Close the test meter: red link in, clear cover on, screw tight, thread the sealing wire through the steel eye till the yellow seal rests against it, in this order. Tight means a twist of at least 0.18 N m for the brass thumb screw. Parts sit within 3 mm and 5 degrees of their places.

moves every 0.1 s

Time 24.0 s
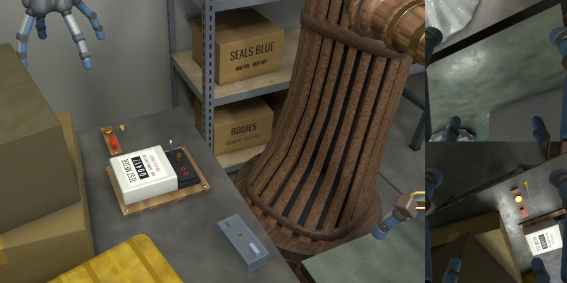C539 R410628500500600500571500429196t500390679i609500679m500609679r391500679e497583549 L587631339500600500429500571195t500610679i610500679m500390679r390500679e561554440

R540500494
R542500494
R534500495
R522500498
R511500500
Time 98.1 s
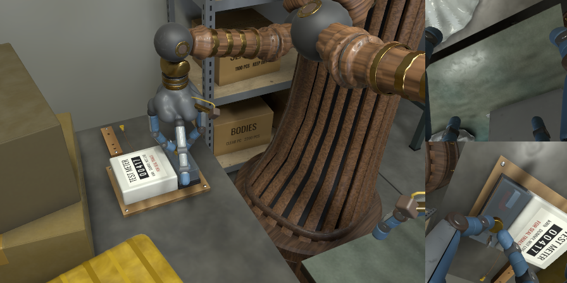C539 R482674460500600499400500494013t500483679i646500658m499516679r354500658e564623522 L587631339500600500429500571195t500610679i610500679m500390679r390500679e551583434

R501504502501557499500
R501504502501557500500m499504502
R501504502500557500500e518474474
R501504502500556500500
R502504502501555500500m500504502
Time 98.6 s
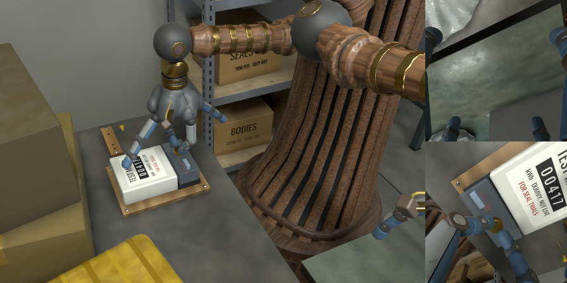C539 R481674460500600499438501578014t500483679i646500658m499517679r354500658e574610509 L587631339500600500429500571195t500610679i610500679m500390679r390500679e551583434

R502504501501555500500
R501504501500555500500t500500501
R501504501500554500500
R501504502500554500500
R501504502500554500500
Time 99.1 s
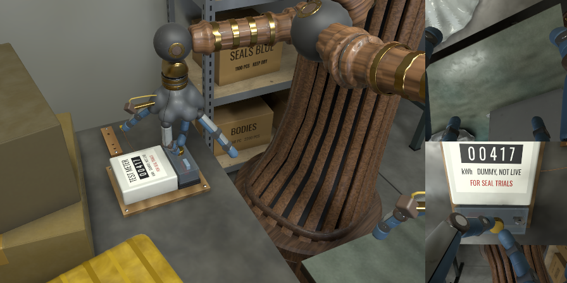C539 R481674460500600499544501590014t500484679i646500658m502518679r354500658e579595497 L587631339500600500429500571195t500610679i610500679m500390679r390500679e551583434

R502504501500553500500t500499500m498503502
R502502501500544500500t500499500
R502497502500524500500m496501501
R501494502t500499500m496498500
R501495502m499497499
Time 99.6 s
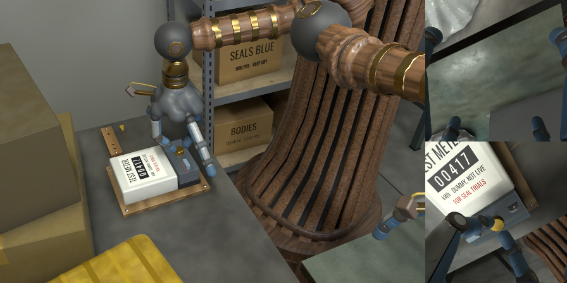C539 R482673460500600499582501557018t500483679i646500658m498520681r354500658e580586492 L587631338500600500429500571195t500610679i610500679m500390679r390500679e551583434

Rt500501500m501497499
Rt500501500m502497499
hold
Rm501499499
R500500502500499500500t500499500m500500499
R500500502500482500500t500493500m500506500
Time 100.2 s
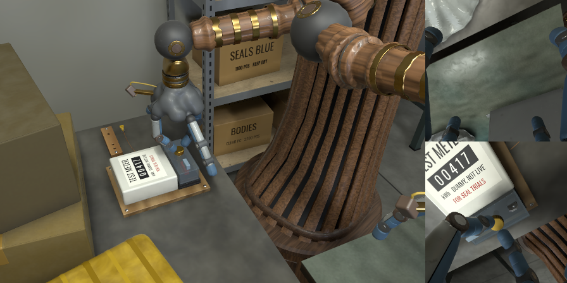C539 R482672460500600500580500560014t500483679i646500658m500517679r354500658e580586492 L587631338500600500429500571195t500610679i610500679m500390679r390500679e551583434

R500499501500461500500t500488500m500512500
R500499501500450500500
R500500502500448500500
R500500502500448500500
R500500502500448499500
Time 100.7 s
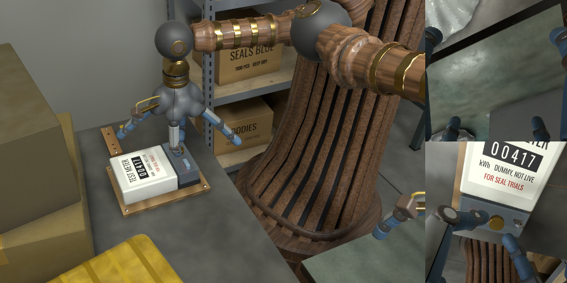C539 R482672460500600500497500600037t500471679i646500658m500528679r354500658e579599500 L587631339500600500429500571195t500610679i610500679m500390679r390500679e551583434

R500500502500447499500
R499500502499446500500
R500500501499446500500
R500500501500445499500e483522519
R500500501500445499500
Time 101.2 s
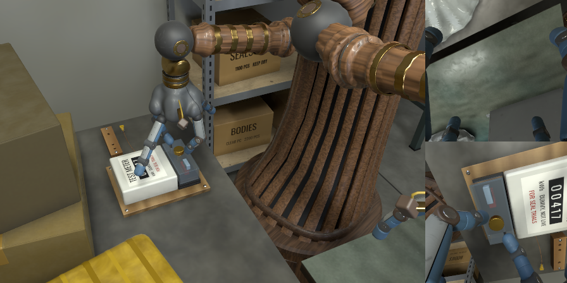C539 R482672460500600500412499548038t500471679i646500658m500528679r354500658e572613512 L587631339500600500429500571195t500610679i610500679m500390679r390500679e551583434

R500500502499446499500
R500500502499446499500
R499499502500445500500e479518518
R499500501500445500500
R500500501499446499500
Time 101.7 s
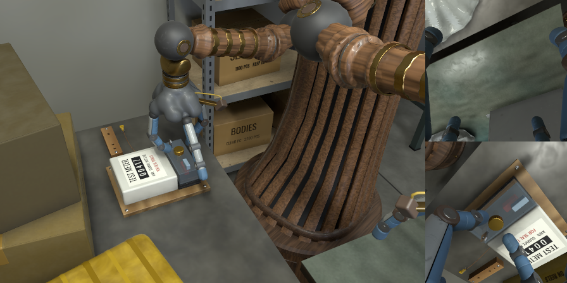C539 R482672460499600501415500447038t500471679i646500658m500528679r354500658e561625524 L587631339500600500429500571195t500610679i610500679m500390679r390500679e551583434

R500500502499446499500
R499499502499446500500e481510513
R500499501500446500500
R501499500500447500500
R500502502500458499500
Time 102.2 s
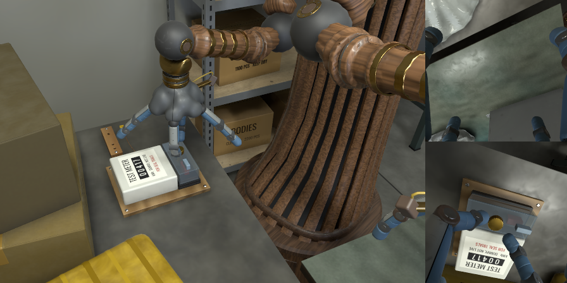C539 R482672460499600500492500400038t500471679i646500658m500528679r354500658e550631533 L587631339500600500429500571195t500610679i610500679m500390679r390500679e551583434

R499506502499479499500
R500508501
R500509501
R500508501t500506500m500495500e502499497
R500504502500500500500
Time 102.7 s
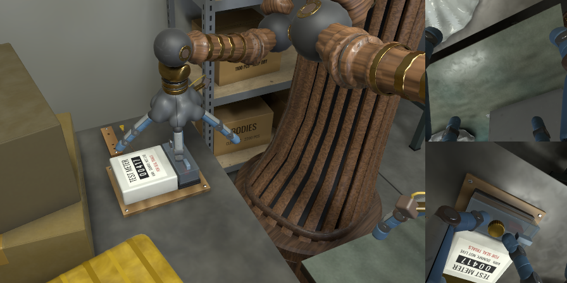C539 R482677460500600500510500401035t500473679i646500658m500527679r354500658e549633536 L587631339500600500429500571195t500610679i610500679m500390679r390500679e551583434

Rt500505500m500495500
R500500501t500505500m500495500
Rt500505500m500495500
Rt500501500m500495500
Rt500506497m500492496
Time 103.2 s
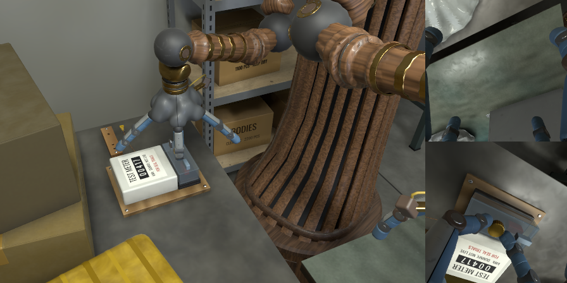C539 R482676460500600500511500401023t500479680i646500658m500521680r354500658e549633535 L587631339500600500429500571195t500610679i610500679m500390679r390500679e551583434

Rt500519488i495500505m500473483r505500504
Rt500532478i493500506m500458467r508500506
Rt500536474i492500506m500453460r508500506
R500499501500506500500i492500506r508500506
R500499501500518500500t500534475i492500506r508500506
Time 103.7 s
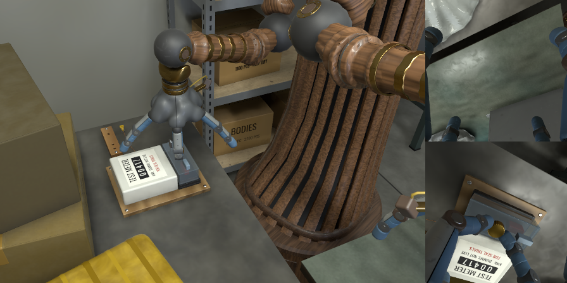C539 R482677460500600500503500400018t500481678i636500665m500519678r364500665e549632535 L587631339500600500429500571195t500610679i610500679m500390679r390500679e551583434

R500499501499527500500i492500505r508500505
R501499501499531500500i492500505r508500505
R501499501500531500500i492500505r508500505e510493488
R501499501500530500500i492500505r508500505
R501499500500530500500i491500505m496454460r508500504
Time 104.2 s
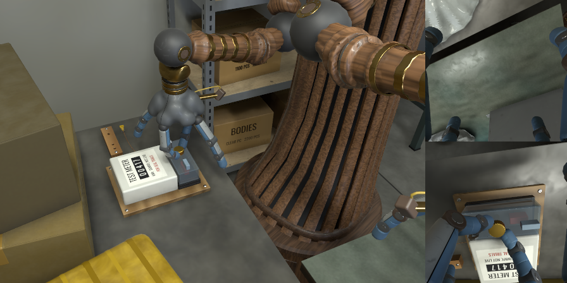C539 R481677460500600500449500414018t500481678i624500673m505519678r377500673e554631532 L587631339500600500429500571195t500610679i610500679m500390679r390500679e551583434

R501499500500531500500m494453460r509500504
R502499500500531500500i495500502m491454460r507500503e511491485
R502499499500530500500i496500502m488454461
R502499498500530500500
R502499499499530500500
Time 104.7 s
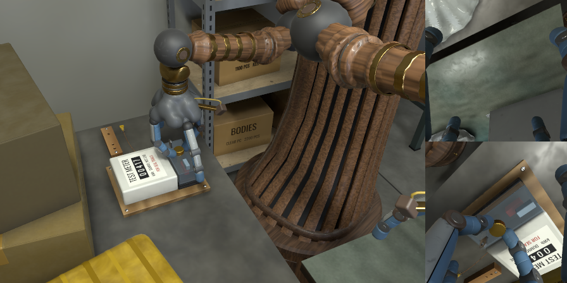C539 R482677460500600500410500457018t500482678i617500677m506519678r384500677e559627527 L587631339500600500429500571195t500610679i610500679m500390679r390500679e551583434

R501499499499525500500
R501499499500513500500t501533476i499500500m488454461
Rt502533476
Rt502533475m488454460
Rt502533475m487454460
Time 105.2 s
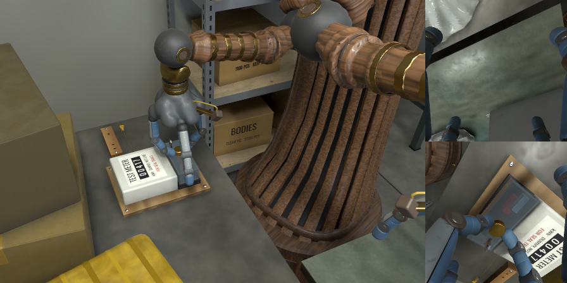C539 R482677460500600500404500473018t500482678i615500677m505519678r384500677e562625525 L587631339500600500429500571195t500610679i610500679m500390679r390500679e551583434

R501499499499500500500t502533475
R501499500499504500500t502533475e502495493
R500499500500508500500t502533476
R500499500500511500500t503533476
R500499501500512500500t503533476
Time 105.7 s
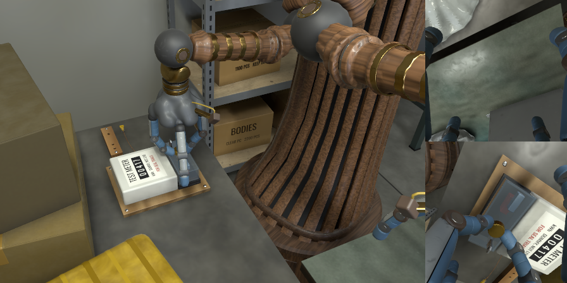C539 R482677460500600500401500485018t500481678i615500677m503519678r384500677e564624523 L587631338500600500429500571195t500610679i610500679m500390679r390500679e552583434

R500499501500511500500t503533476
R500499501499511500500t503533476
R500499501499512500500t503533476
R500499501500512500500t503533476m489454460
R500499500500512500500t503533476
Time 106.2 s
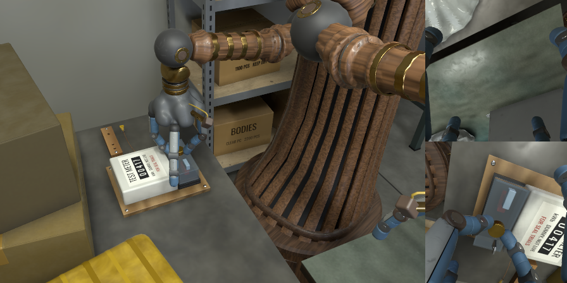C539 R482677460500600500400500504018t500481678i615500677m503519678r384500677e566622521 L587631339500600500429500571195t500610679i610500679m500390679r390500679e551583434

R500499501500512500500t503533476
R500499501500512500500t503533476
R500499501500511500500t503533476
R500499501500507500500t503533476m488453460
Rt503533476
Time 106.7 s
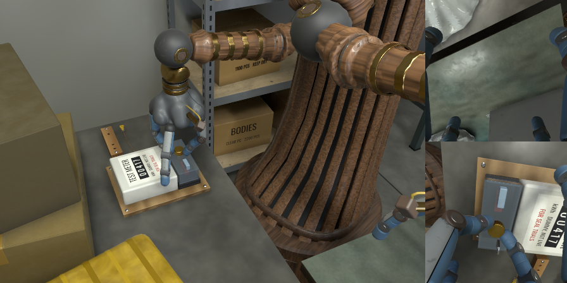C539 R482677460500600500403500522018t500482678i615500677m503519678r384500677e567620518 L587631339500600500429500571195t500610679i610500679m500390679r390500679e551583434

Rt504533476
Rt504533476
R500499501499502500500t504533476
R500499501499506500500t504533476
R500499501500511500500t504533476m487453460
R500499501500513500500t504533476
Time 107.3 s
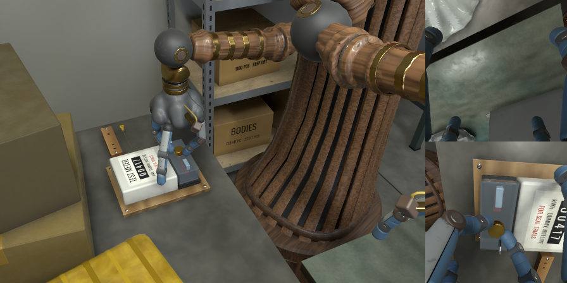C539 R482677460500600500405500532018t500482678i615500677m503519678r384500677e568619518 L587631339500600500429500571195t500610679i610500679m500390679r390500679e551583434

R500499501500513500500t504533476
R500499501500509500500t504533476m487453459
Rt504533476
Rt504533476m486453459
Rt504533476
Rt503527482m489458467
Rt501511494m496483491
Rt500499500m500500501
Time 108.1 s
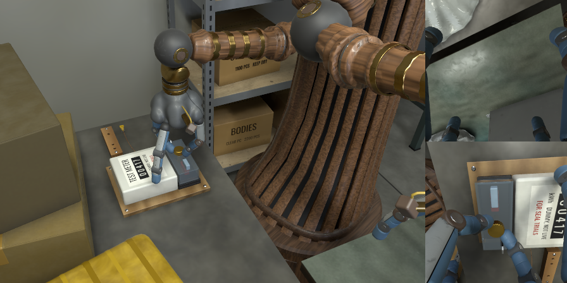C539 R482677460500600500409500541019t500481678i615500677m504519678r384500677e569618516 L587631339500600500429500571195t500610679i610500679m500390679r390500679e551583434

Rt500499500m500501500
Rt500499499m499502499
Rt500499499m499502499
Rt500495500i506500497m498505500r494500498
Rt500492500i516500491m497508500r485500492
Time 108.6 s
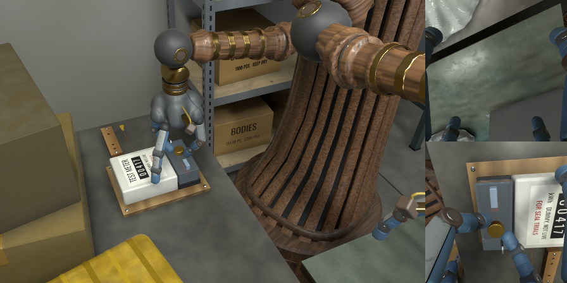C539 R482677460500600500409500542028t500476678i618500676m503524678r381500675e569617516 L587631338500600500429500571195t500610679i610500679m500390679r390500679e551583434

Rt500494501i517500491m496508501r483500491
Ri516500490m498504501r484500490
Ri514500490r485500490
Ri512500491r488500491
Ri509500493r492500493
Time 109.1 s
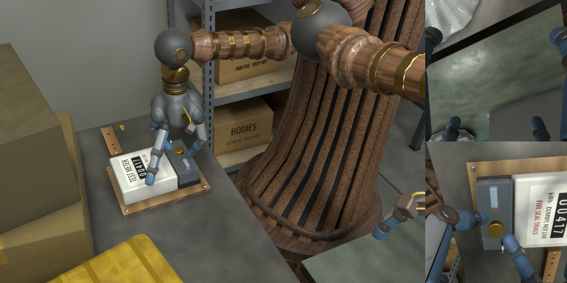C539 R482677460500600500409500542038t500472679i643500660m500529679r357500660e569617516 L587631339500600500429500571195t500610679i610500679m500390679r390500679e551583434

Rr496500496
Ri502500498r498500498
Rr497500497
R501496501r497500497e500496495
R501492501r495500496e501495494
R500486501
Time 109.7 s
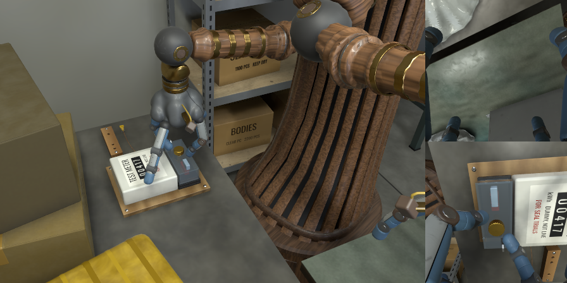C539 R482675460500600500409500542038t500471679i646500658m500529679r359500662e570616515 L587631338500600500429500571195t500610679i610500679m500390679r390500679e551583434

R500482502r495500496
R500483502r496500497
R500488502r498500498
R500494501
hold
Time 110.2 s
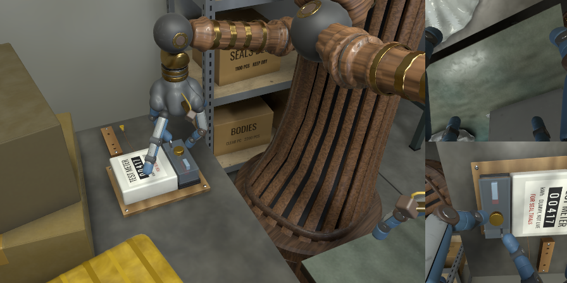C539 R482668460500600500409500542038t500471679i646500658m500529679r355500659e570615513 L587631339500600500429500571195t500610679i610500679m500390679r390500679e551583434

Rr498500498
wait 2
Rt500490503m500510503
Rt500465508m500534507
Rt500439505m500561504
Rt500438498m500568497
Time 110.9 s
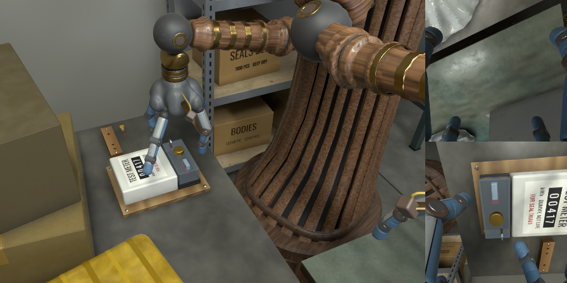C539 R482668460500600500409500542130t500424687i646500658m500573686r356500659e570615513 L587631338500600500429500571195t500610679i610500679m500390679r390500679e551583434

Rt500454492m500549493
hold
Rm500509497
Rt500497499
Rt500499500r498500498
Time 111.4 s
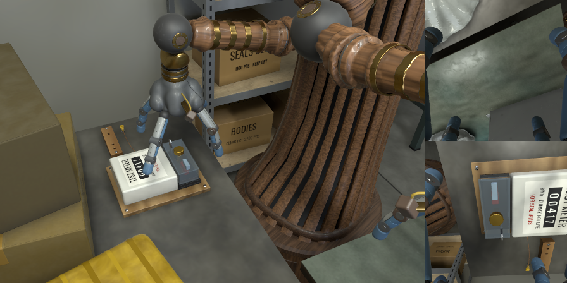C539 R482668460500600500409500542196t500390679i646500658m500609679r356500659e570615513 L587631338500600500429500571195t500610679i610500679m500390679r390500679e551583434

R499499502500497500500t500517500m500495500
R498500503500493500500t500515500m500489500
R497501505500484500500m500489499
R495501507500474500500t500504499m500490499
R492501509500467500500t500504500m500490500
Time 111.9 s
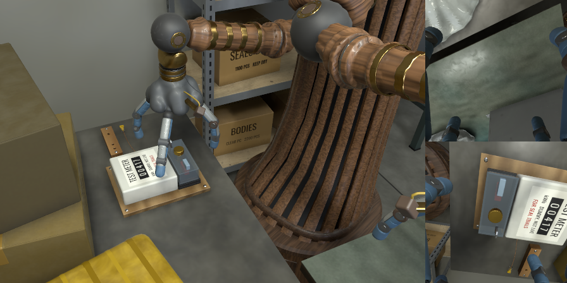C539 R480669461500600500401500512169t500406679i646500658m500595679r357500660e567618517 L587631338500600500429500571195t500610679i610500679m500390679r390500679e551583434

R491502510500462500500t500505500m500488500
R491502511499459500500t500506500m500488500e480515516
R492502511499458500500t500507500m500489500e481513515
R491502510500459500500t500507500m500488500
R491502510500459500500t500507500m500488500
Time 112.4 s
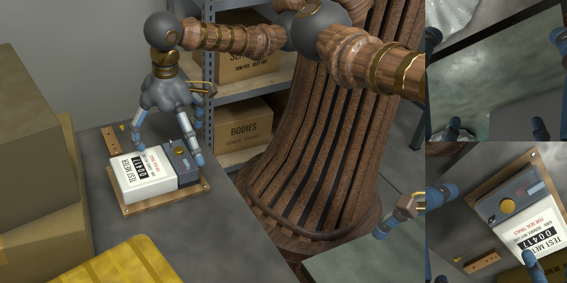C539 R475670466499600500421500438141t500417679i646500658m500577679r357500660e556627527 L587631339500600500429500571195t500610679i610500679m500390679r390500679e551583434

R490502511500459500500t500507500m500488500
R490502512500459500500t500508500m500488500
R488502513500458499500t500508500m500488500e482507512
R486501515500458499500t500508500m500488500e483505511
R484500518499459500500t500509500m500488500e482506512
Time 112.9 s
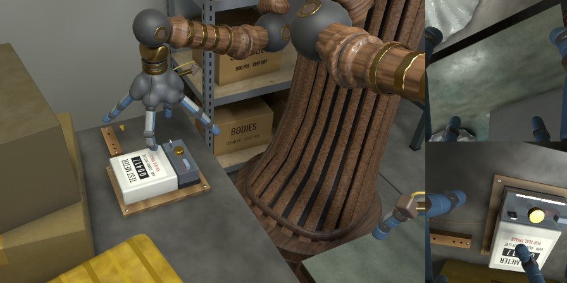C539 R468671473500600500490500400111t500429679i646500658m500559679r357500660e546633536 L587631338500600500429500571195t500610679i610500679m500390679r390500679e551583434

R482500520499459500500t500512500m500488500e483506513
R480500521500459500500t500512500m500488499e483504511
R479500522500459501500t500512500m500488494e483503510
R478500523499459500500t500512500m500488490e484503509
R478500523500458500500t500512500m500489488e485502508
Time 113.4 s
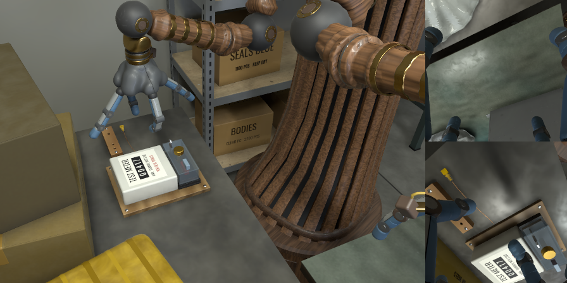C539 R457671484500600499564499423072t500448679i646500658m500540671r357500660e536636543 L587631339500600500429500571195t500610679i610500679m500390679r390500679e552583434

R478501523500459501500t500512495m500488490e485502508
R476505525500461501500t500512490m500489494e486502509
R474512528499466500500t500511488m500490497e487502509
R473520529499474500500t500511489m500493499e489501509
R474525527500483501500t500510493m500494499
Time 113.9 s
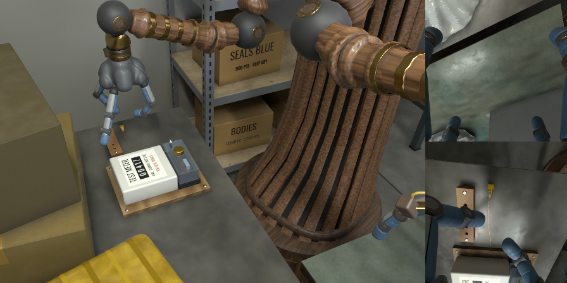C539 R443678498501600499597499476039t500467665i646500658m500525663r357500660e529637549 L587631339500600500429500571195t500610679i610500679m500390679r390500679e552583434

R477527524500490501500t500508497
R483523519500495501500t500505499
R489516513t500504500m500498500
R495508506t500504500m500498500
R499502503t500505500
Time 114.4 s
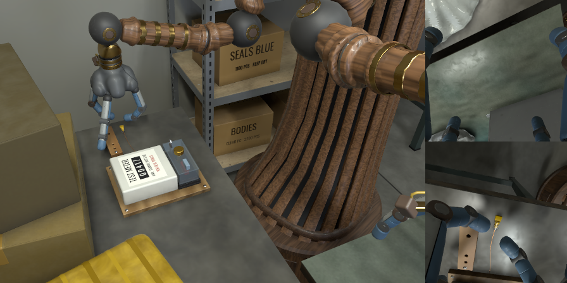C539 R436688505500600499599500483026t500476663i646500658m500521663r357500660e527638552 L587631339500600500429500571195t500610679i610500679m500390679r390500679e552583434

Rt500503498i499500501m500496498r498500498
Rt500506496i495500505m500490494r501500501
Rt500502499i500500501m500498499r498500498
Rt500504498i496500504m500495497r500500499
Rt500498503i502500498m500506504r496500496
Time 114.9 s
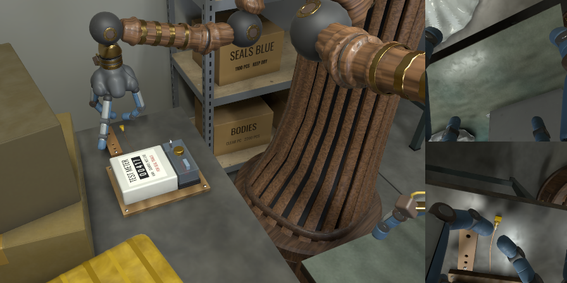C539 R436687505500600499598500483014t500481660i643500661m500515659r360500662e527638553 L587631339500600500429500571195t500610679i610500679m500390679r390500679e552583434

Rm500505503
Rt500498502r497500497
Rr497500497
hold
R501500500r493500494
Rr493500494
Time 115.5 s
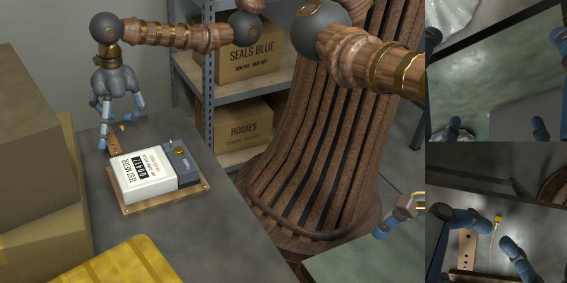C539 R436687505500600499598500483021t500479663i646500658m500520662r360500663e527638552 L587631339500600500429500571195t500610679i610500679m500390679r390500679e552583434

Rr495500496
Rr497500497
hold
R500500501499500500500
R500501501498499500500
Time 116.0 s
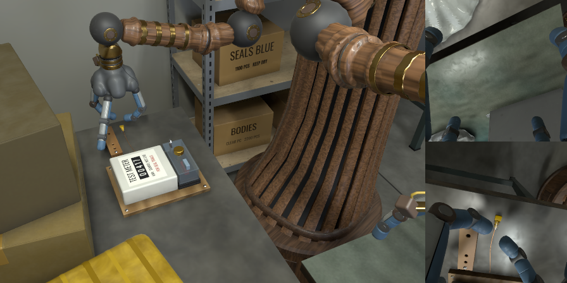C539 R436688504500600499598500483022t500479663i646500658m500520662r354500658e527638553 L587631339500600500429500571195t500610679i610500679m500390679r390500679e552583434

R501502501497498500500
R502504501494496501500
R503507501492495502500
R503508501492495501500
R502507501492495501500
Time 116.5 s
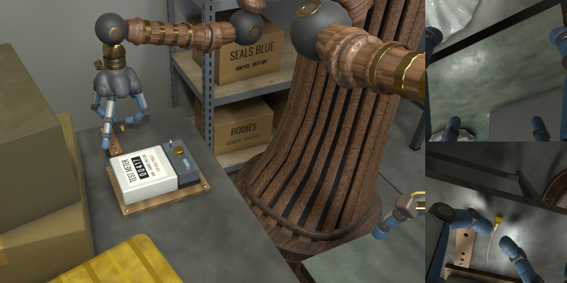C539 R437691504499599488600500490022t500479663i646500658m500520662r354500657e529640559 L587631339500600500429500571195t500610679i610500679m500390679r390500679e552583434

R501509501494497500500
R502510501497498500500
R501509500
R501507501
R500506501
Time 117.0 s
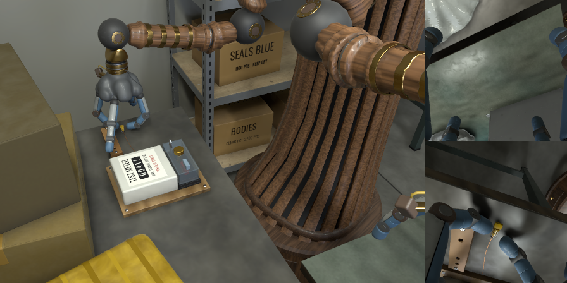C539 R437696504499599483600500494022t500479663i646500658m500520662r354500657e530640563 L587631339500600500429500571195t500610679i610500679m500390679r390500679e552583434

R500505501
hold
hold
Rt500503501m500497501
Rt500504501m500496501
Rt500504500m500495500
